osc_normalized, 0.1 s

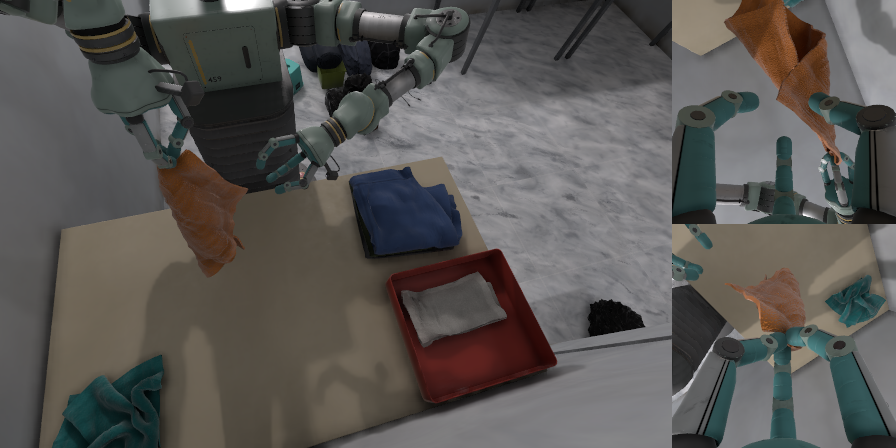R 527 -94 490, 21 0 -98, 42 -90 9, 0, tips 0 -5 143, 10 4 146, -7 2 147. L 467 49 297, 34 -91 -24, 94 35 0, 55, tips 0 36 147, 31 -18 147, -31 -17 146. Base. Camera 887 47 897, -41 16 -90, 26 96 5

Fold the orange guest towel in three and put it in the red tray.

[0.000, 0.000, 0.000, 0.000, 0.000, 0.000, 0.60, 0.000, 0.000, 0.000, 0.000, 0.000, 0.000, 0.000, 0.000, 0.000, -0.022, -0.058, 0.005, 0.004, 0.002, 0.066, 0.23, 0.000, 0.000, 0.000, 0.000, 0.000, 0.000, 0.000, 0.000, 0.000, 0.000, 0.000, 0.000]
